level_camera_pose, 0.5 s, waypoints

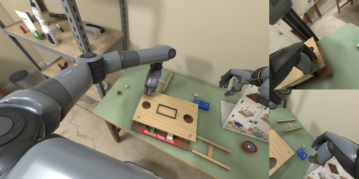R 390 410 310, 1 100 -2, 13 2 99, 30, tips 17 24 123, 26 70 124, 6 70 125, -13 40 67. L 79 564 415, -1 100 -1, 27 1 96, 17, tips 17 -30 123, 25 -64 125, 6 -63 125, -14 -43 56. Base. Camera 1493, 0 80 60, 100 0 0
R598602327501600498513502599030t500500500i500500500m500500500r500500500 L520641354499600499527501596017t500500500i500500500m500500500r500500500 B500500500

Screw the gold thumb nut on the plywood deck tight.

R598603327501600498513502599030i500499500 L520640354500600499483501599027t500506500i500494499m500494499r500500502 B500500499
